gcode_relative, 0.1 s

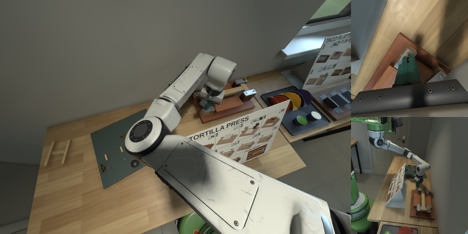R 765 -73 107, 0 0 -100, 68 73 0, 3. Base. Head -17 63. Camera 503 176 620, 43 -13 -89, -29 -96 0

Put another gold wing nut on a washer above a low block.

G91 G1 X0.1 Y0.0 Z-1.2 A0.0 B0.0 C0.0 S0.1
